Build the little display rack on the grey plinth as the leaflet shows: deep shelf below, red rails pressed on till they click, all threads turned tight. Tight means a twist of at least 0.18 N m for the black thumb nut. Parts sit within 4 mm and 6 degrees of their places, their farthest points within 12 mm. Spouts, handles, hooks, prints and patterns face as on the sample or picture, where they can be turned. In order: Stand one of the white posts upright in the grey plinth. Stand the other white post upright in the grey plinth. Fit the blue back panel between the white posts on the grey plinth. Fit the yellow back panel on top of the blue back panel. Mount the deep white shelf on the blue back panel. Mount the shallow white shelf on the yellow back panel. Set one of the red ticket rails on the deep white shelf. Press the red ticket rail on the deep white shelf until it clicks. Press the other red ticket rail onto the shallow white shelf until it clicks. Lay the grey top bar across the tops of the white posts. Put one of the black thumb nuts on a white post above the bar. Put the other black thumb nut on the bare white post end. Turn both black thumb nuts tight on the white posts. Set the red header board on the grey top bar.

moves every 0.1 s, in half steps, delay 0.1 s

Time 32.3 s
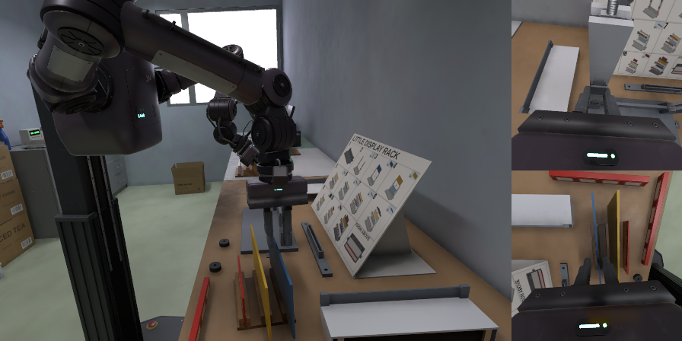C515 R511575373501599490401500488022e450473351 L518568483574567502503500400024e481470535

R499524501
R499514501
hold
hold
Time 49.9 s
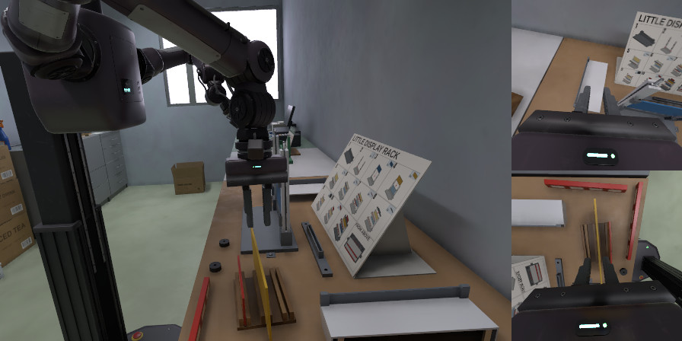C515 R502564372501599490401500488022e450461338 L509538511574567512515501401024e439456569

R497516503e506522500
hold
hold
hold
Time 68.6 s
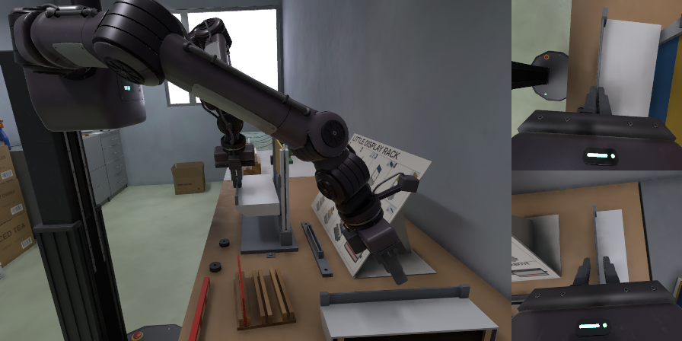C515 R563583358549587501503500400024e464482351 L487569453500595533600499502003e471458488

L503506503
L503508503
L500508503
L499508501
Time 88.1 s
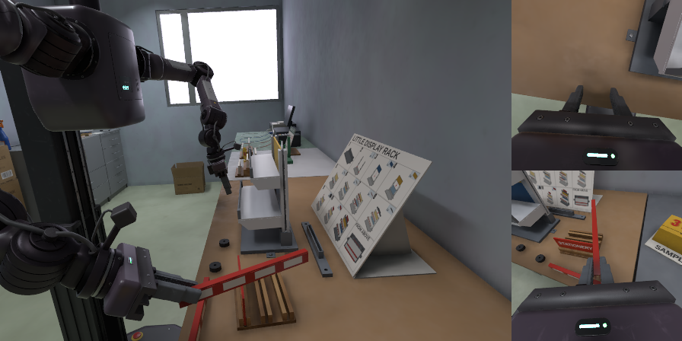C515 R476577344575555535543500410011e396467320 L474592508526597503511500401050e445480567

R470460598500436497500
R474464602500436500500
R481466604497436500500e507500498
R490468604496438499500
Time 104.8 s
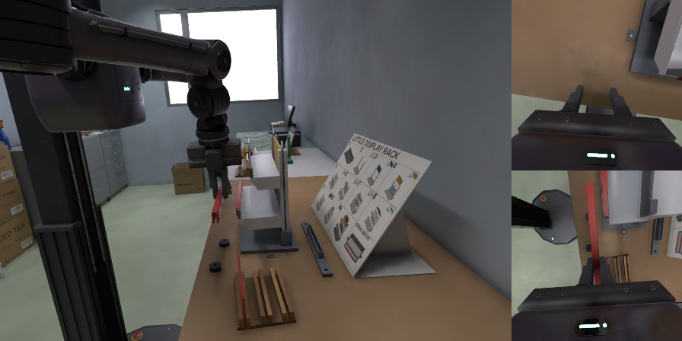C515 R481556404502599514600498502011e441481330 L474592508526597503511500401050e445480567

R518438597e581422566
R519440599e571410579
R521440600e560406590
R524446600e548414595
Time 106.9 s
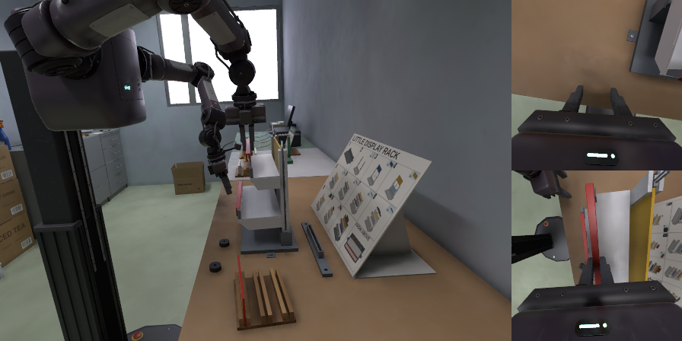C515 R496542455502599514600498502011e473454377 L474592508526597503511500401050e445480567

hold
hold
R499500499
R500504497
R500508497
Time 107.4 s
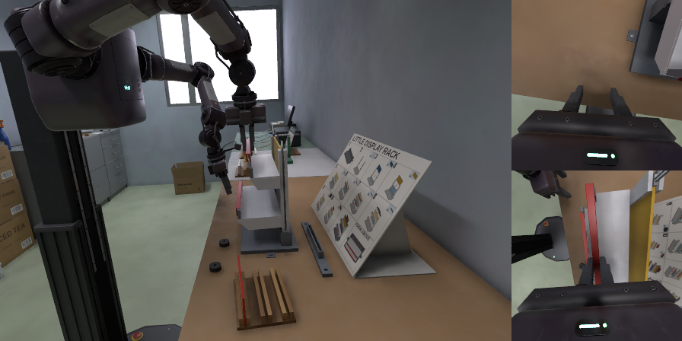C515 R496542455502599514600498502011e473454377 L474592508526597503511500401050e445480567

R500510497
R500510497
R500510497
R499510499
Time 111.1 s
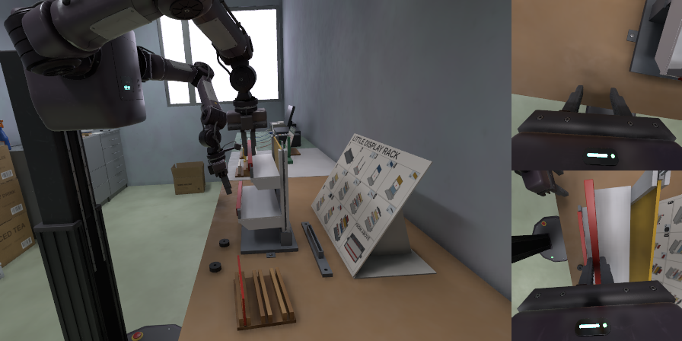C515 R497546455503599514600497502011e474456377 L474592508526597503511500401050e445480567

R499510499
R499510499
R497514497
R500518497
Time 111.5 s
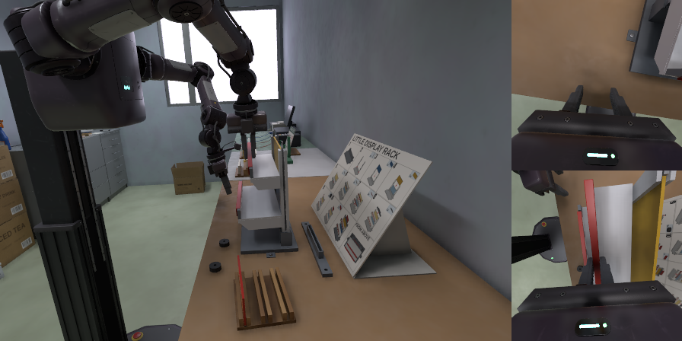C515 R497547455503599515600497502011e474457377 L474592508526597503511500401050e445480567

R500522497
R500526497
R500530497
R501534496
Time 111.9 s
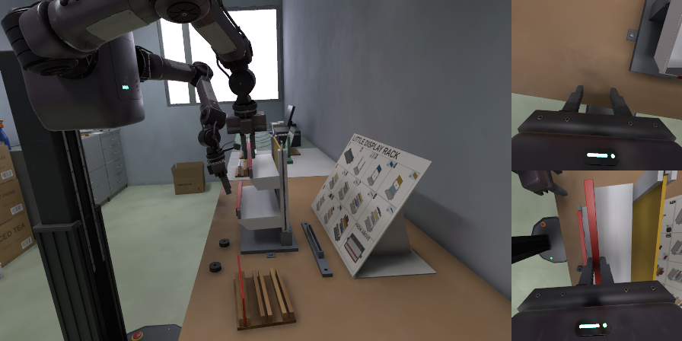C515 R497548455503599515600496502011e474458377 L474592508526597503511500401050e445480567

R501500499499500501500
hold
hold
R497504497
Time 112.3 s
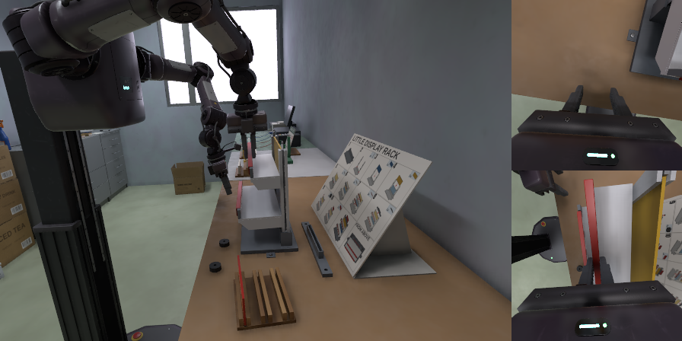C515 R497547455502599514600497502011e474458377 L474592508526597503511500401050e445480567

hold
hold
hold
R500500494497500500500
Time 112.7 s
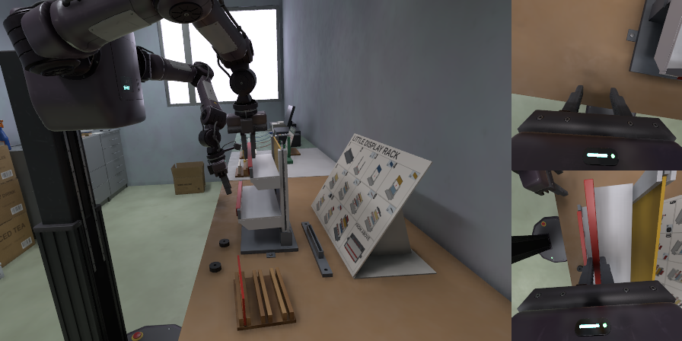C515 R497547455503599514600497502011e474458377 L474592508526597503511500401050e445480567

R498496493493500499500
R498488490487502499500
R497484489484502499500
R497484492489500500500
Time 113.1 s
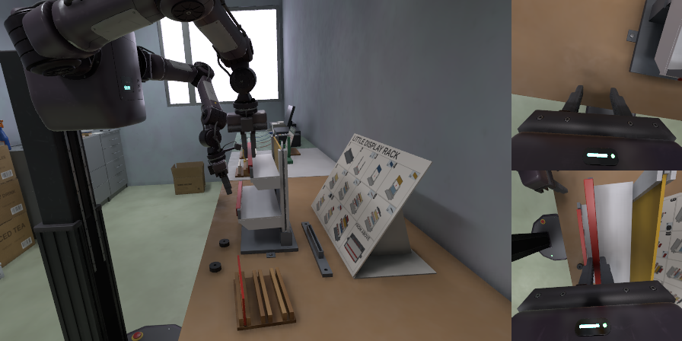C515 R497546454503599510600497502011e475456379 L474592508526597503511500401050e445480567

R497488494493500499500e498478520
hold
hold
hold
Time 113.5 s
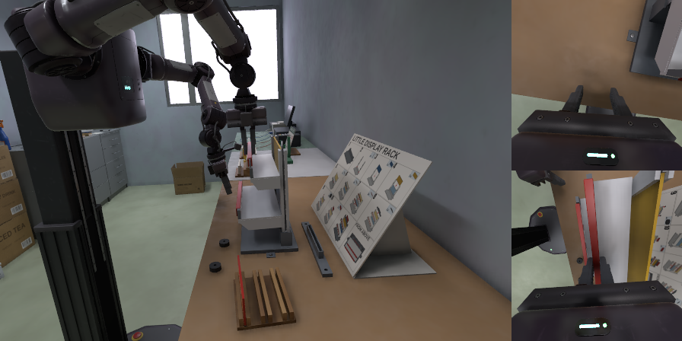C515 R497544453503600504600497502011e474452383 L474592508526597503511500401050e445480567

hold
hold
R497498497
R497500497
R498504496501498501500
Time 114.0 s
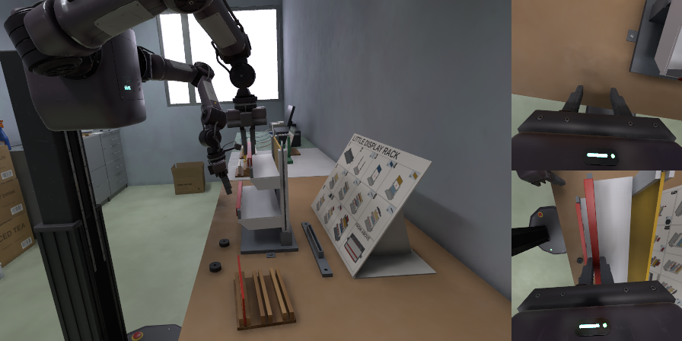C515 R497544453503600504600497502011e474452382 L474592508526597503511500401050e445480567

R497508494
R497510497
R497510497
R497510497
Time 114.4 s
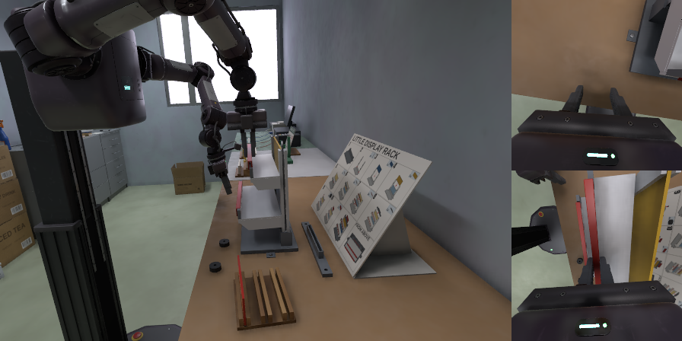C515 R497546452502600504600497503011e474453382 L474592508526597503511500401050e445480567

R497510497
R497510497
R497510497
R497510497
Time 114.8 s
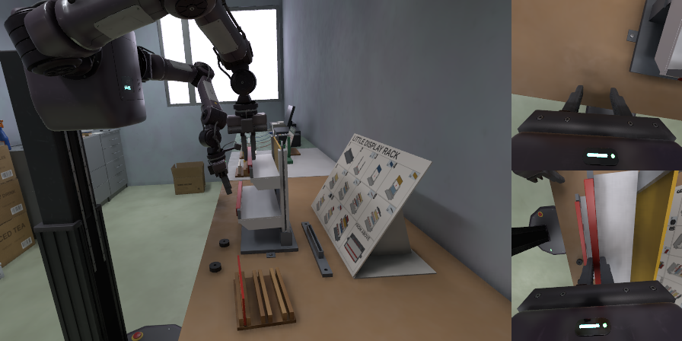C515 R497549452502600505600497503011e475454382 L474592508526597503511500401050e445480567

R497510497
R497510497
R497514497
R497516497
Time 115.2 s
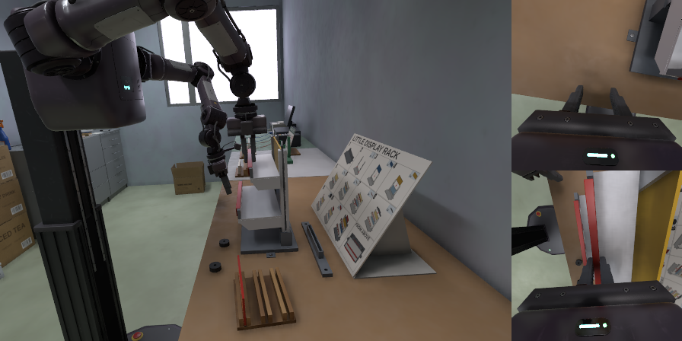C515 R497550452503600504600496503011e475455383 L474592508526597503511500401050e445480567

R499522499
R499526499
R500528497
R498532496
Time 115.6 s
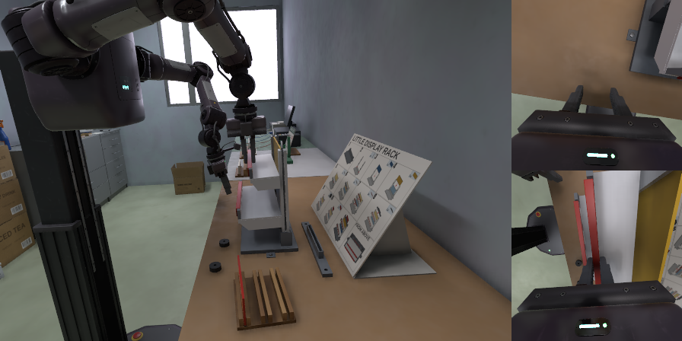C515 R497551453504600505600496503011e475456383 L474592508526597503511500401050e445480567

R500500497
R500500497500500503500
hold
hold
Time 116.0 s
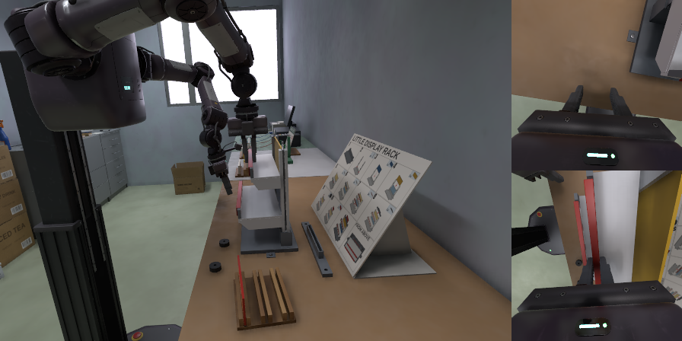C515 R497550453503600504600497502011e475456383 L475592508526597503511500401050e445480567

hold
hold
R499498499
hold
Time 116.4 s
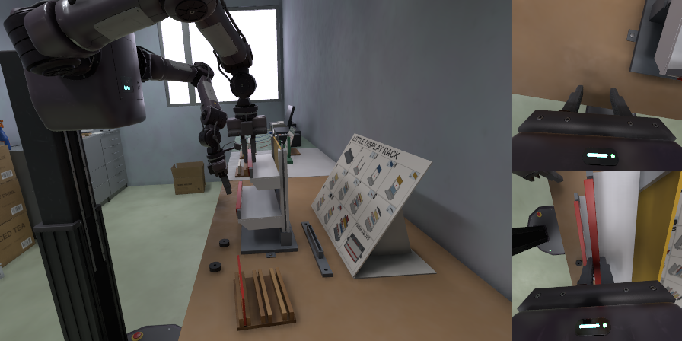C515 R497550453503600505600497503011e475456383 L474592508526597503511500401050e445480567

hold
hold
R497500497500500500512
hold
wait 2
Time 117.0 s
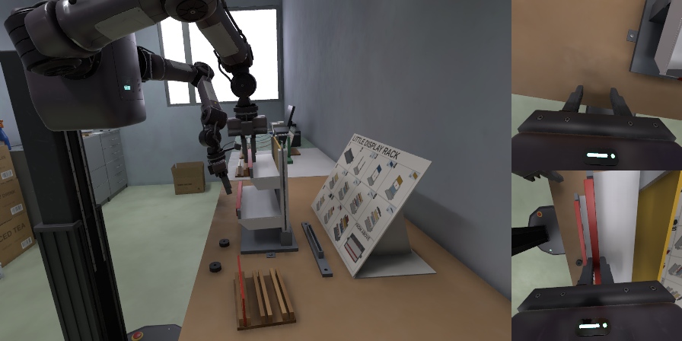C515 R497550453503600504600497503011e475456383 L474592508526597503511500401050e445480567

hold
hold
R497496497
R497488497
R498476496
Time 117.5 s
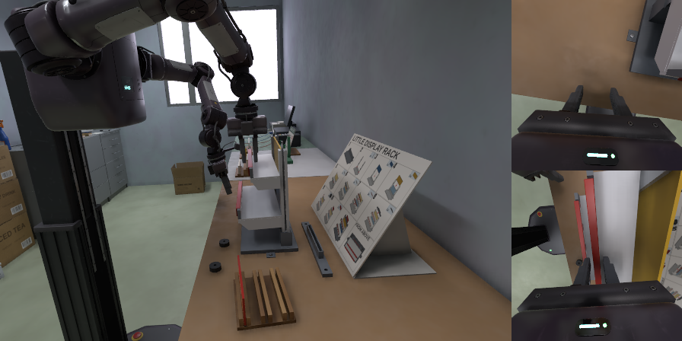C515 R497550453503600504600497503023e475456383 L474592508526597503511500401050e445480567

R497460494
R500446480e487466485
R502438452e474448461
R508442422e466454440
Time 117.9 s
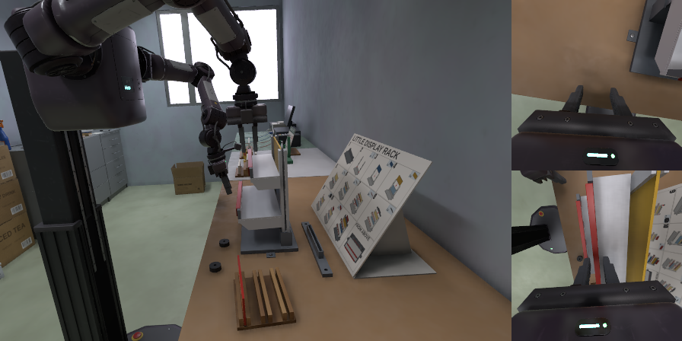C515 R498540450503600504600497503023e473451380 L474592508526597503511500401050e445480567

R516452399e463474423
R524468385501500501509e461488419
R532484382
R538502387504500501500
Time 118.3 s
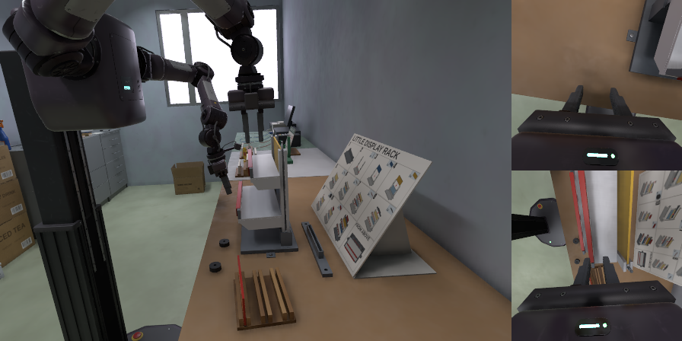C515 R502531427503600506600497502023e464443363 L474592508526597503511500401050e445480567

R548518397511500500500
R559536409518500501500
R565556429520500502500
R570574453521500501500
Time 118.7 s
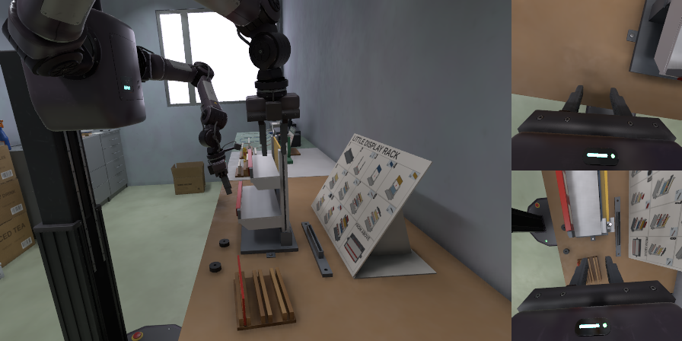C515 R514537405501599516600498502032e457449349 L474592508526597503511500401050e445480567

R570586484521500501500
R565594513523500502500
R558598538524500501500
R545598554523500499500
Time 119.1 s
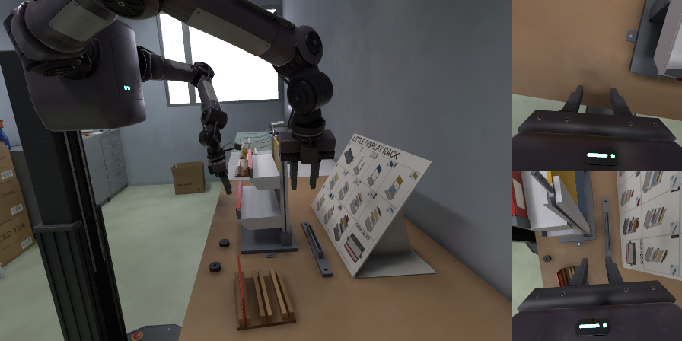C515 R528554402499595531600500502032e463461351 L474592508526597503511500401050e445480567

R536596567521500501500
R527594570518500501500
R517590566511500500500
R508578555
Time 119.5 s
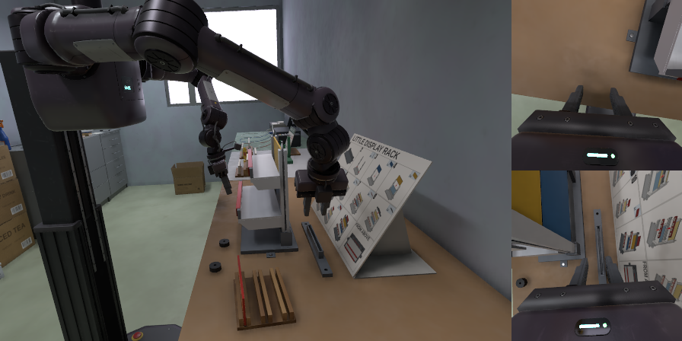C515 R537576414498589545600501503032e471478364 L474592508526597503511500401050e445480567

R501556534
R498532514
R497512503
R496502502501500499500
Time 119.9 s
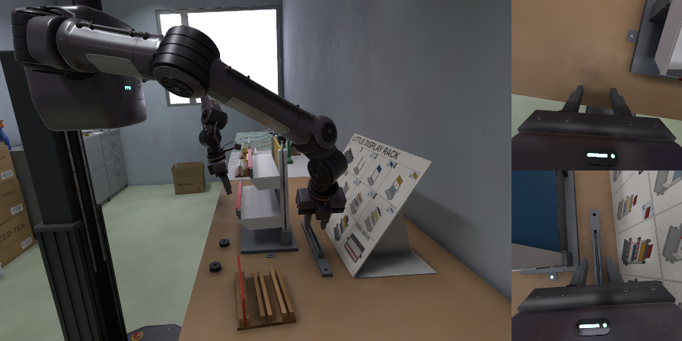C515 R539590421498588547600501503032e474488373 L474592508526597503511500401050e445480567

hold
hold
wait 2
R496496502
R497496503
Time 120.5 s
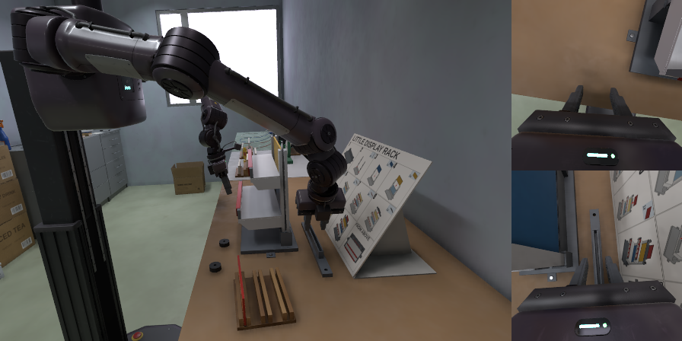C515 R539590422498588547600501503032e474488373 L474592508526597503511500401050e445480567

hold
hold
hold
R496504499
R496512499
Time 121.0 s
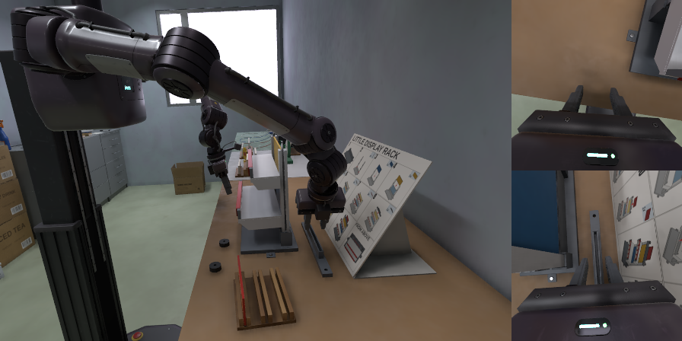C515 R539590422498588547600501503032e474488373 L474592508526597503511500401050e445480567

R496520499
R496528499
R497534497
R496532499
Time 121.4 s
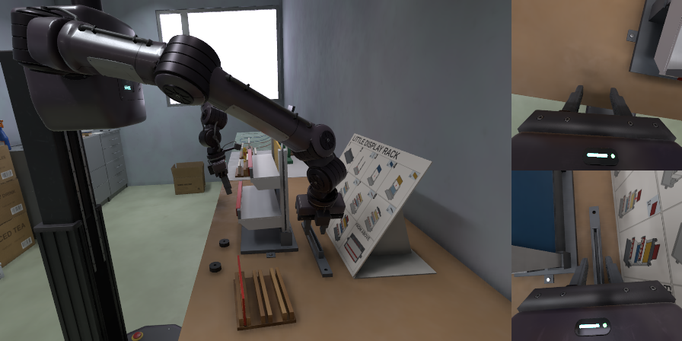C515 R539594422498588547600501503032e474491376 L474592508526597503511500401050e445480567

R496522499500502497500
R496512499
R496504496
R497500497
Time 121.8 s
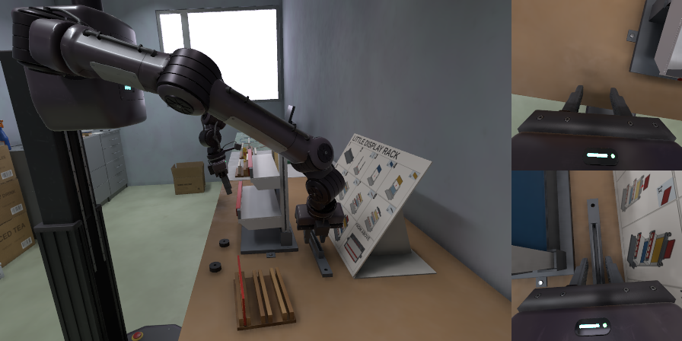C515 R539600422499588547600500502032e473495378 L474592508526597503511500401050e445480567

R497500500500500500468
hold
R496498499
hold
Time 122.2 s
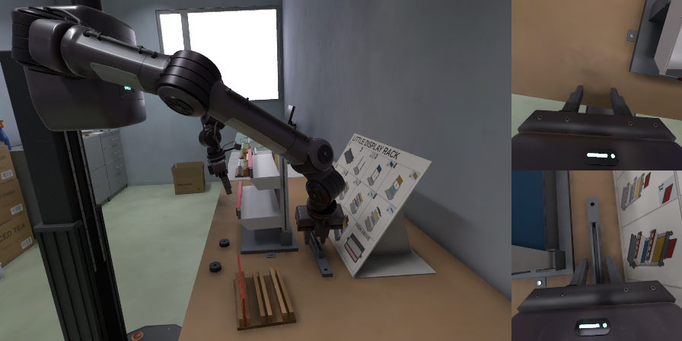C515 R539601422499588547600500502032e473496379 L474592508526597503511500401050e445480567

hold
hold
hold
hold
R496488499 L495498487e506512494
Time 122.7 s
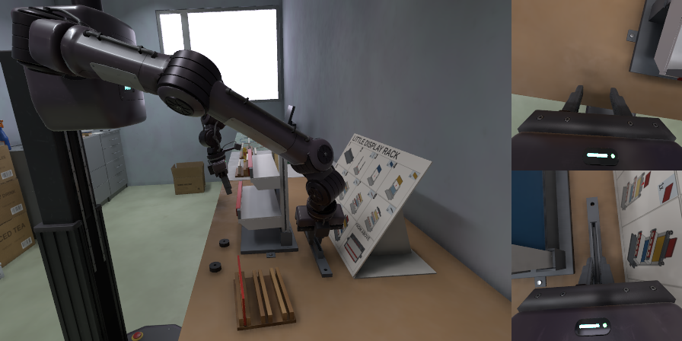C515 R539601422499588547600500502012e473496379 L474592508526597503511500401050e445480567

R496476499 L491496469e514522488
R500458494 L486492442e539524465
R503440489 L484486418
R508416483 L481482401
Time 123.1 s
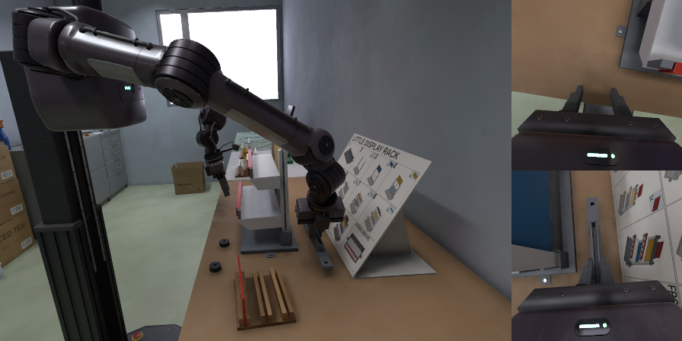C515 R539594421500588547600499502012e473492375 L472591499526597503511500401050e449484564

R511398483 L479478392
R511388497 L483478387e576512379
R507386513 L487478389e568500371
R504388528 L492478390e555486370
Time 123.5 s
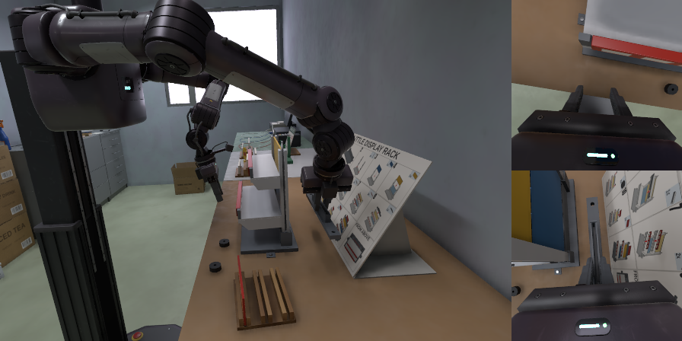C515 R542572420500588547600499502012e473479368 L469586475526597503511500401050e465488542

R498392540 L494480390e543462359
R493396551 L500484390e528462366
R489400555 L509490389e507498394
R482402560 L520500392
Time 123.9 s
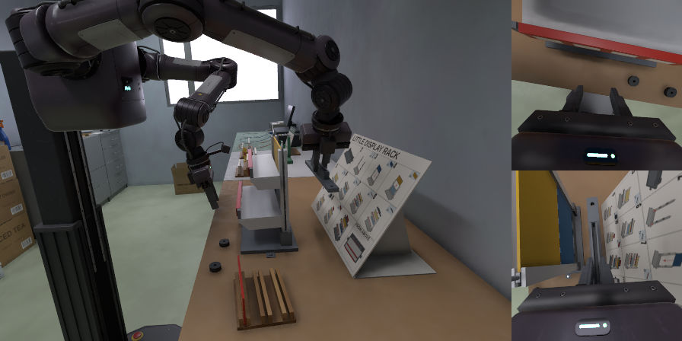C515 R542548429500588547600500502012e473466367 L469583450526597504511501401050e475483511

R476406566500498497500 L526512400
R468412569 L528526424
R461416567 L524536448
R451432563 L515536476
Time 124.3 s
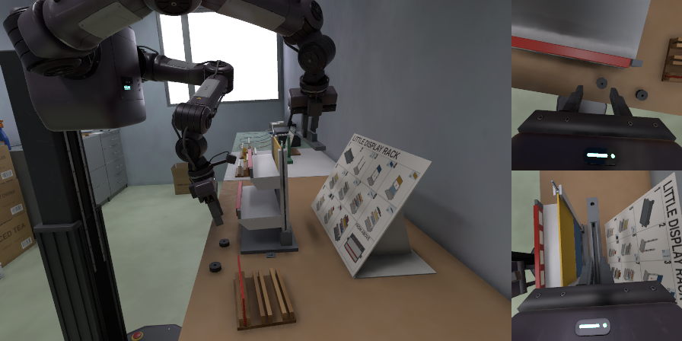C515 R537528442501588547600498502012e472456369 L475587430525597504511501401050e473487493

R445452555 L504528496
R444480538501500499500 L499516501
R450506521
R462520508
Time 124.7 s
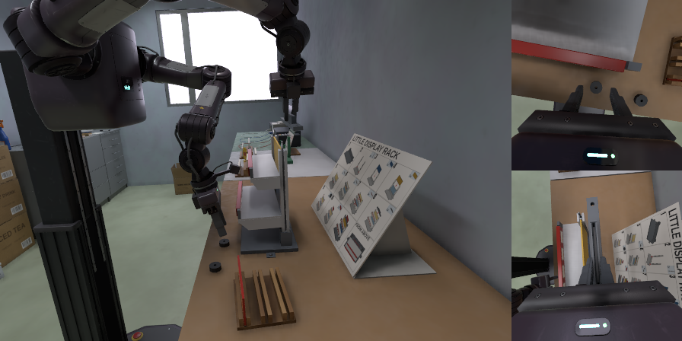C515 R526521453501588547600497502012e470452368 L476592428526597503511500401050e471491489

R473520502
R484512502 L500498503
hold
hold
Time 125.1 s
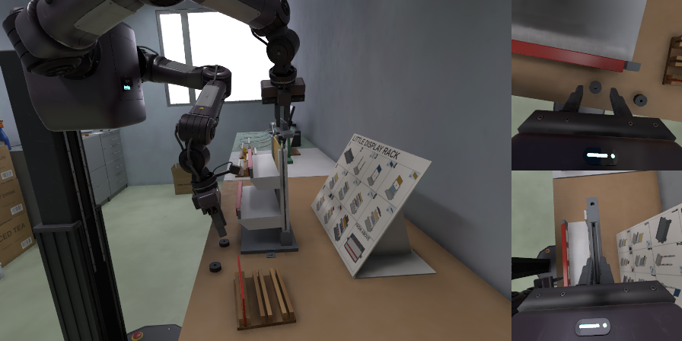C515 R521524453501588548600498502012e469454364 L477592427526597503511500401050e471491489

hold
hold
hold
hold
L496498504
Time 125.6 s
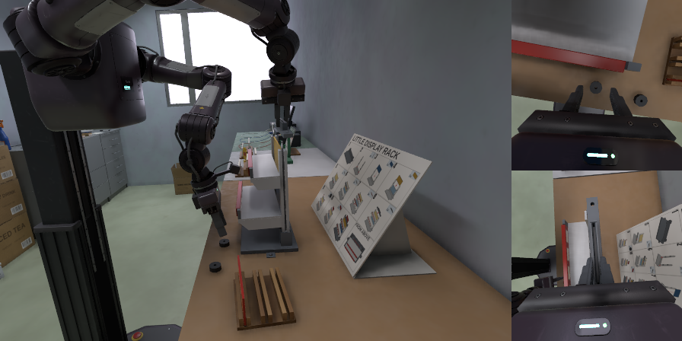C515 R521524453501588547600498502012e469454364 L477592428526597503511500401050e471491490

hold
hold
hold
hold
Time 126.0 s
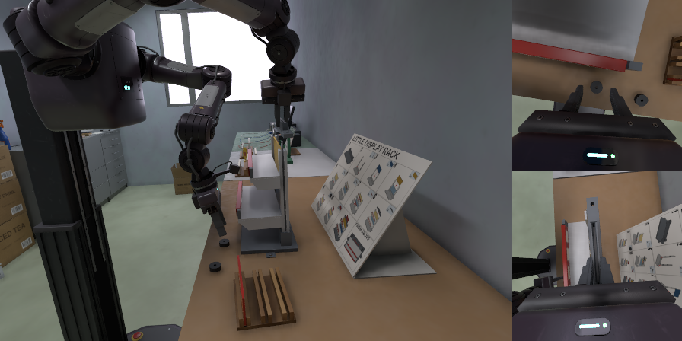C515 R521524453501588547600498502012e469454364 L476592428526597503511500401050e471491490

R496498502
R492500503
R489502503
R486502503
R486502503500502500500
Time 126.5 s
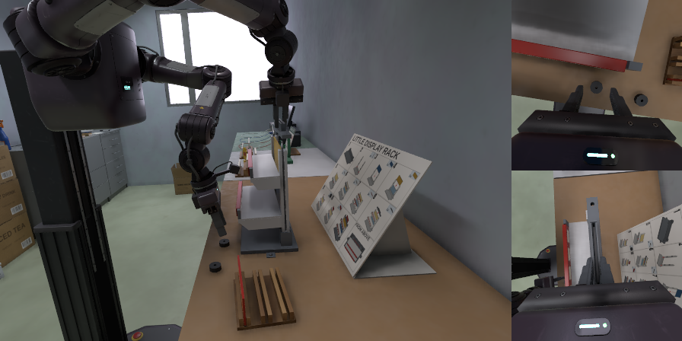C515 R520525453501588547600498502012e469454364 L476592428526597503511500401050e471491490

R487502502
R490504502
R493508504
R493510504
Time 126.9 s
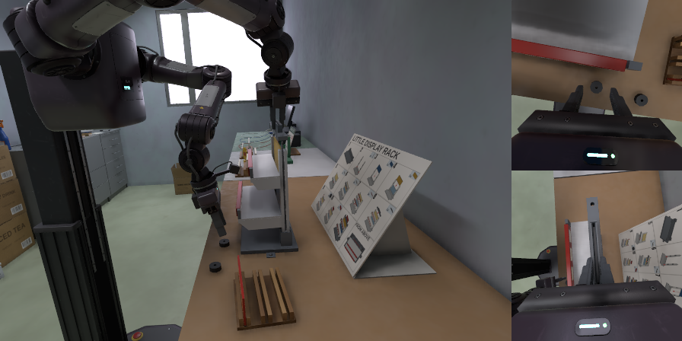C515 R518526453501588548600498502012e469455363 L476592428526597503511500401050e471491490

R494510503
R496510502
R496508502
R499508501
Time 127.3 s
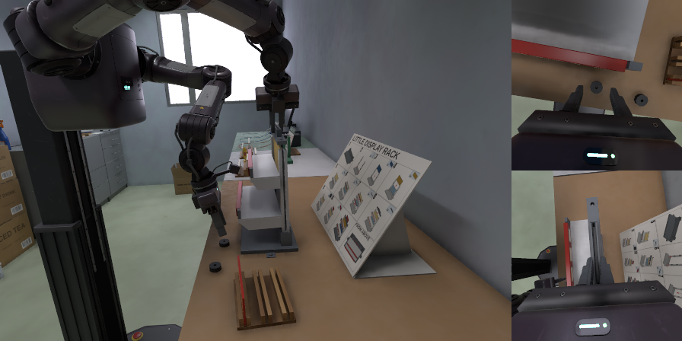C515 R518528453501588547600498502012e469456362 L476592428526597503511500401050e471491490

R499510501
R497510503
R497508503
R496508502
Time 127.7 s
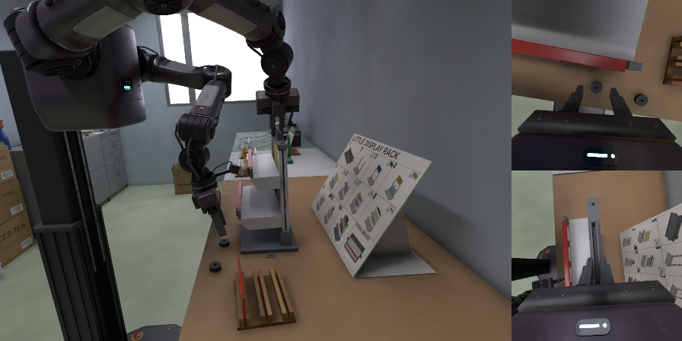C515 R518531453501588547600498502012e469458363 L476592428526597503511500401050e471491490

R496508502
R499506501
R499504501
L499500501
